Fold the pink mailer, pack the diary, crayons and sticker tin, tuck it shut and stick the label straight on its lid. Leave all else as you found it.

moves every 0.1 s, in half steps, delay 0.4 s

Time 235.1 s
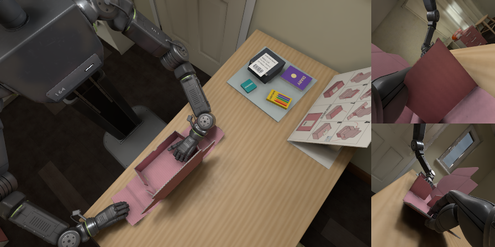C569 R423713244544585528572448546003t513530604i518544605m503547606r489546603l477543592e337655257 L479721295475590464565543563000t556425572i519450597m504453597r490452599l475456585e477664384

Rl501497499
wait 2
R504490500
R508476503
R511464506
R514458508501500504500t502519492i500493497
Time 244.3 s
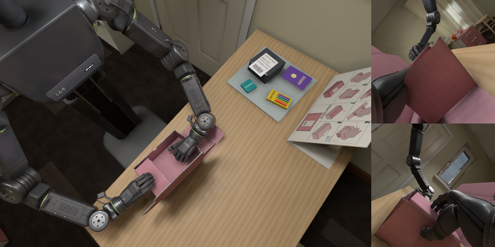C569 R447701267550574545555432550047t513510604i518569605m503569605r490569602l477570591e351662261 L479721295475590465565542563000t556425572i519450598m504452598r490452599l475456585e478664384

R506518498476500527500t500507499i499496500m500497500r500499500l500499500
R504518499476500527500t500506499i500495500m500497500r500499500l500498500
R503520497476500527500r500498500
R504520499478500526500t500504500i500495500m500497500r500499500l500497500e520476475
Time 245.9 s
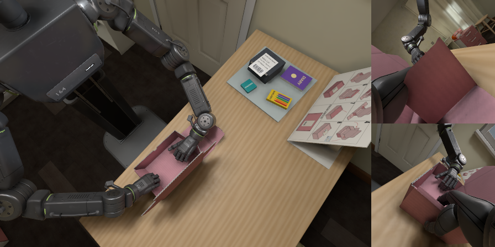C569 R447713266502600501574498567026t513524604i518562605m504563605r490562602l477559591e360651249 L479721295475590464565543563000t556425572i519450598m504452598r490452599l475456585e478664384

R500506494t501510497i500490498r500497499
Rt501510497i500489498m500494499
R502504495502502499500t501511497i499488497m500494498r500497499l500498500
Rt501512496m500494498
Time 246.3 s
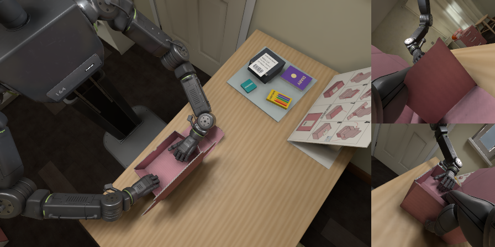C569 R447714266510599509573486567021t513526603i517560605m504561605r490561602l477559592e357653251 L479721295475590464565543563000t556425572i519450598m504452598r490452599l475456585e478664384

Rt501514496i499488497m500493498r500498500
Rt501515495i500487497l500498500
hold
Rt502517494i500486496m500492498r500497500l500497500
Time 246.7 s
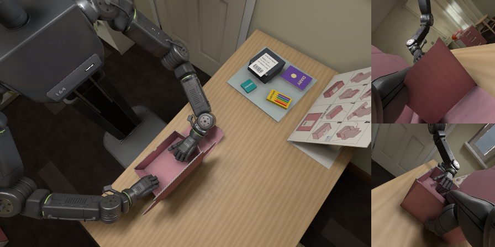C569 R447715266513599511573483567019t513528603i518559605m504560605r490560602l477559592e357654251 L479721295475590464565543563000t556425572i519450598m504452598r490452599l475456585e478664384

R501502497502500499500t502518493i499485495m500492497
Rt502519492i499485495m500492497r500496499
Rt502521492i499484495m500491497r500496499l500497500
hold
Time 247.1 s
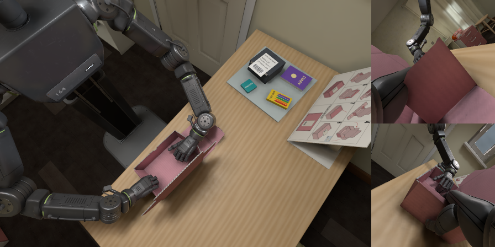C569 R446715265513599512573483566017t513528603i518558606m504559605r490560602l477558592e357654251 L479721295475590464565543563000t556425572i519450598m504452598r490452599l475456585e478664384

Rt502522491i499484495
Rt503523490i499483495r500496499l500496499
Rt503524489i499483494m501491497
Rt503525488m501491496
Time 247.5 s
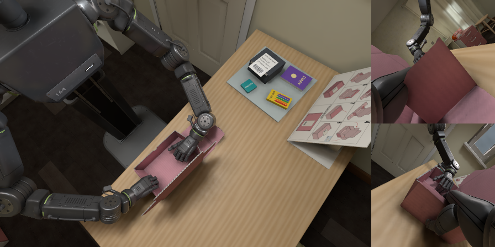C569 R446715265513598512573483566016t513529603i518557605m503558605r489558602l477558592e356654251 L479721295475590464565543563000t556425572i519450598m504452598r490452599l475456585e478664384

Rt503526487i499482493r501496499
hold
Rt503527486i499481493m500491496l501496500
hold
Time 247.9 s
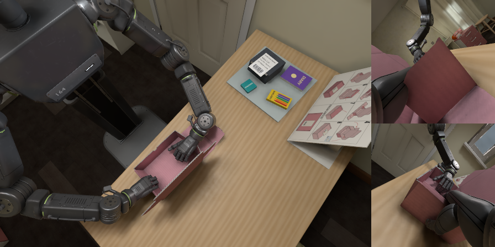C569 R446715265513598512573482567014t513529603i518556606m503557605r489557602l477557592e356654251 L479721295475590464565543563000t556425572i519450598m504452598r490452599l475456585e478664384

hold
hold
hold
hold
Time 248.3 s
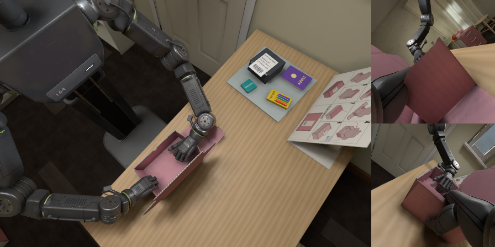C569 R446715265513598512572482567013t513530603i517555605m504556605r490557602l477556592e356654251 L479721295475590464565543563000t556425572i519450598m504452598r490452599l475456585e478664384

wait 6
R502516499t502521491i500485495m500493497l501496499
R502530499t502517494i500487496m500494498r500497500
R503536501t501513495i501489496m500495498r500498500
R503538501i500490497m500496499l500499500
R502540499t502512496i500492497m500497499
R499538498t502512497i499493498m500498500
R499538498t501511497
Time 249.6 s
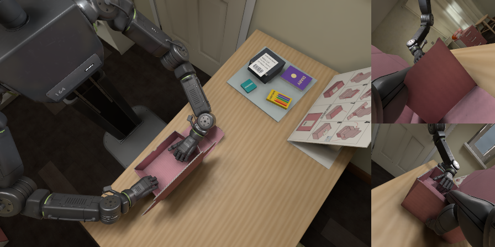C569 R446715265513598512572482567012t513530602i517555605m504556605r490556602l477556592e357654252 L479721295475590464565543563000t556425572i519450598m504452598r490452599l475456585e478664384

Rt501511497i500494499
R499536498t501510497i500495499m500499500
R499532498
R499518498
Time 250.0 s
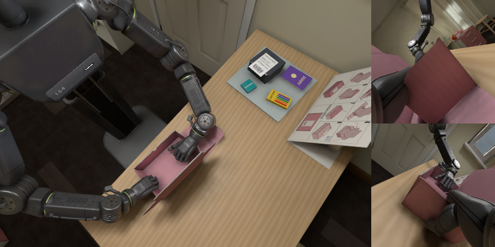C569 R447717265514598511572482567014t513528603i518553604m504555604r490556602l477556592e357655253 L479721295475590464565543563000t556425572i519450598m504452598r490452599l475456585e478664384

R499502498
R499498498
hold
Rm500498499l500499500
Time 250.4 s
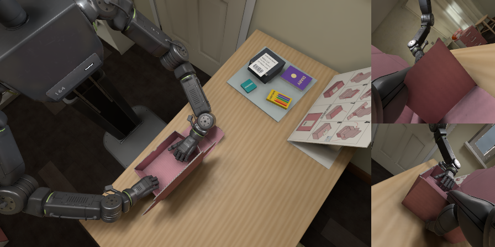C569 R447717265514598510573482566014t513527603i518553605m504554604r490555602l477555592e357655253 L479721295475590464565543563000t556425572i519450598m504452598r490452599l475456585e478664384

Ri500494498
hold
Rt502514496i499492498m500497499r500498500
R499496498t504525490i499486495m500494498r500497499l500498500
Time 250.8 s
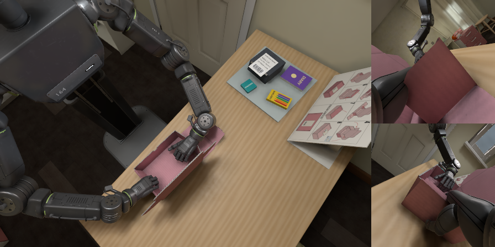C569 R447716265513599511573483566015t513527603i518554605m504555605r490555602l477556592e357655252 L479721295475590464565543563000t556425572i519450598m504452598r490452599l475456585e478664385

R499490496t505532484i499482493m500491497r500496499
R501488497t505532483i500482492r500495499l500497499
Rt505532483i500482493m500492497l500497499
Rt505532482i499482492m500492497
Ri497484493m500493497r500497499
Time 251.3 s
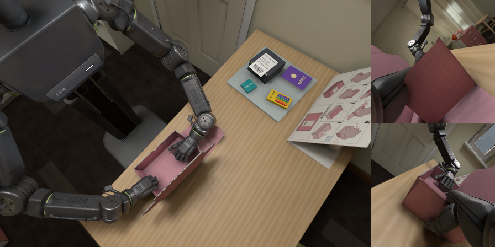C569 R446716266513598512573483566013t512528603i517553605m504554604r490555602l477555592e357655252 L479721295475590464565543563000t556425572i519450598m504452598r490452599l475456585e478664384

Rt505533482r500497499
Ri500484493l501499500
Rt506533481
hold
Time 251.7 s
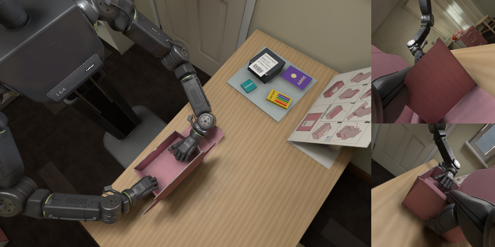C569 R446716265512599511573483567008t513529603i520549604m503551604r490552602l477553591e357654252 L479721295475590464564543563000t556425572i519450597m504451598r490452599l475456585e477664385

hold
hold
R499498498
hold
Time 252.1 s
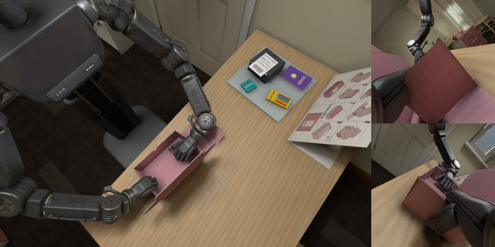C569 R446715265512599512572483567008t512529604i517549604m503550604r489551601l477553591e357654252 L479720295475590464564544563000t556425572i519450597m504452598r490452599l475456585e477664384

Rt505533481l499499500
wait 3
R500510500t504528485i499487494m501496498
R500524500t503524489i499489496m501497499r500498500
R500528500t503521490i499491496m500498499r500499500
R500530500t502520492i498492497m500499500
R500534500t502518493i499493497m500498499r500498500
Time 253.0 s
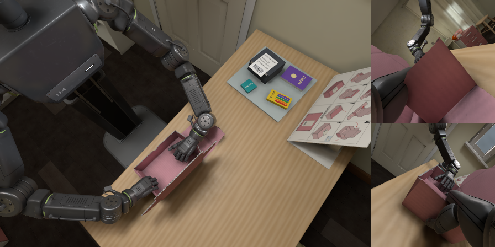C569 R446716265512599511572483567007t513530603i518549604m503550604r489551601l477553591e357654252 L479721295475590464565543563000t556425572i519450597m504452598r490452599l475456585e477664384

R499538498t502517494
R499538498t502516494i500494498m500499499
hold
Rt501516495r500498499
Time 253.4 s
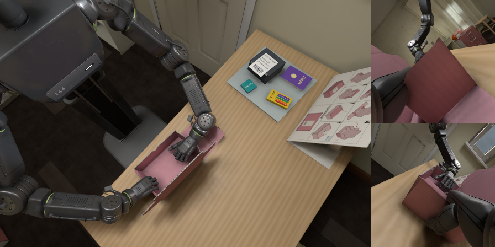C569 R446717265513598511572483567008t513529603i518549604m503550604r489551602l476553591e357655253 L479721295475590464565543563000t556425572i519450597m504452598r490452599l475456585e478664384

R497534499t501515495m500499500l501500500
R497518499i499495498
R497504499
R499500498e496494495
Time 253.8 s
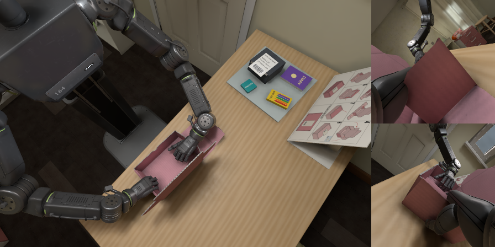C569 R447717265514599510573483567009t513528603i518549604m504550603r489551602l476552591e357655253 L479721295475590464565543563000t556425572i519450598m504452598r490452599l475456585e478664383

hold
hold
hold
R499496498t502518494i500492498m500497499
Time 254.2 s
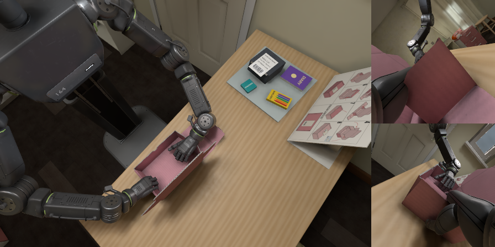C569 R446717265513599511573483567009t513528603i517549604m504551604r489551602l477553591e357655252 L479721295475590464565543563000t556425572i519450598m504452598r490452599l475456585e478664384

R499490498t504529486i500486494m500494497r501496499l500499500
Rt505533483i500483493m500493497r501495498
Rt505534482i499482492m500492497
R502492499l500498500
Rt505534481
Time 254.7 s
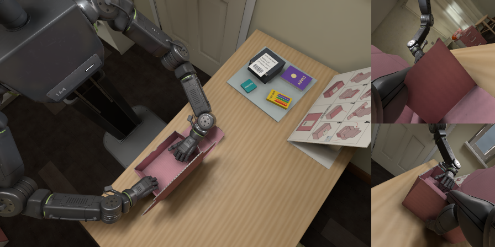C569 R446716265513599512573483567010t512528604i517550604m504551604r489551602l477553591e357654252 L479721295475590464565543563000t556425572i519450598m504452598r490452599l475456585e478664384

Ri492486493r500498500l500498500
Rt505535480m501496498l501498500
hold
Ri492485492r500497499l501498500
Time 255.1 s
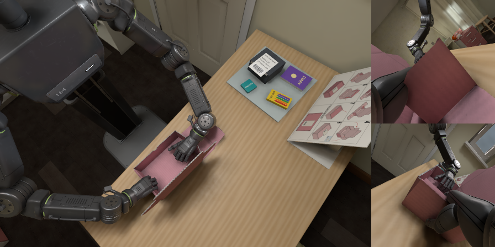C569 R446716265512599511573483567004t513529604i524546604m503548603r490549601l477552591e357654251 L479721295475590464565543563000t556425572i519450597m504451598r490452599l475456585e478664384

hold
R502498499t505532482i494485492m500497498
R502510499t505527487i497489495m500498499r501498499
R502522499t504523490i499492497m500499500r501498500
R502526499t504520492i501494498r500499500
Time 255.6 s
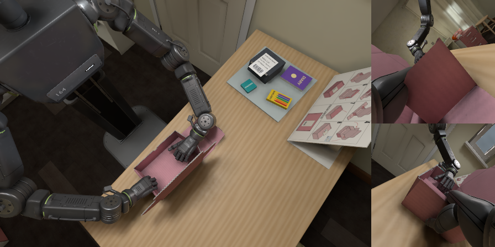C569 R446716265512599511573483567005t513530604i521546604m504547604r489548602l478551592e357654251 L479721295475590464565543563000t556425572i519450597m504451598r490452599l475456585e478664384

R502530499t503518493i501495498m499500500l500499500
R500534500t501516494
R500536500t501515494i501496498
R500536500t501515495
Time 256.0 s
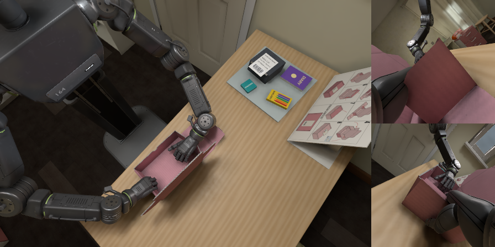C569 R446716265513599511572483567005t513529604i516547604m504548604r490548602l477550592e357654252 L479721295475590464565543563000t556425572i519450597m504452598r490452599l475456585e478664384

Rt501514495
Ri500497499
R497532499t501514496
R497516499m500501500
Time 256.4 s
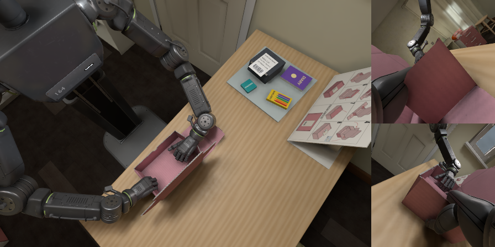C569 R447717265514599510572483567007t513528604i517547604m503548604r489548602l477550592e357655252 L479721295475590464565543563000t556425572i519450597m504452598r490452599l475456585e478664383

R497500499
R497498499
hold
Rt501513496r501498499
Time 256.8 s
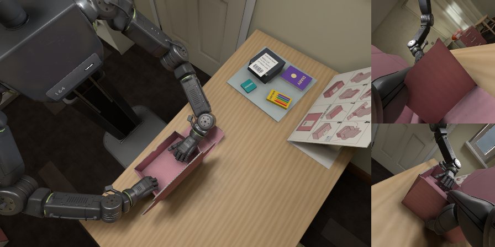C569 R447717265514599510573483567007t514527604i518547604m503548604r489548602l477550592e357655252 L479721295475590464565543563000t556425572i519450597m504452598r490452599l475456585e478664383

hold
R500502500
R500500500 L497524499501500502500
R500494500 L497522499504500500500
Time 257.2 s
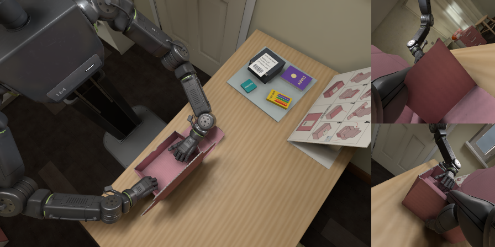C569 R446716265512599511572483567008t513528604i518548604m503549604r489549602l477550592e357655252 L479721295475590464565543563000t556425572i519450598m504451598r490452599l475456585e478664384

R500490500t501510497i500497499r500499500l500499500 L499520498506498498500
R500488500t501504499i500499500
Rt500499500i500501500m500501500r500501500l500501500 L499520498
Rt500499500i500501500m500502500 L499520498502500499500
R501500497t500499500i500502500m500502500r500502499l500502500
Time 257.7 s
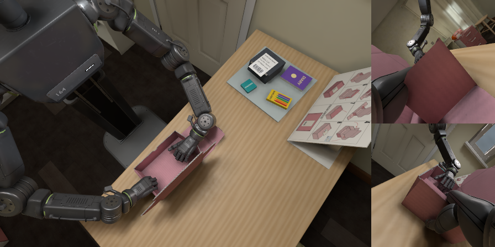C569 R446716265512599512572483567008t513528604i518548604m503549604r490549602l477550592e357654252 L479721295475590465565542563000t556425572i519450598m504451598r490452599l475456585e478664384

Rt500498500i500502500m500503500r500502499l500503500
Rr500502500l500503500
Ri500501499r500502500
hold
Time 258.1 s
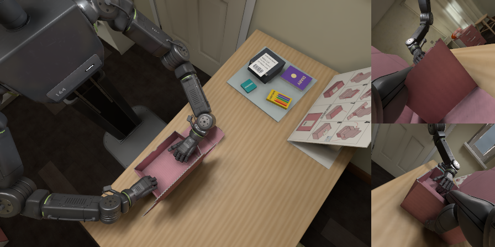C569 R446715266513598512573482566012t513526605i518550605m503551604r490551603l477552592e356654252 L479721295476591466565541564000t556425572i519450597m505452598r490452599l475456585e478664384

hold
hold
Rr500499500
Ri499498500
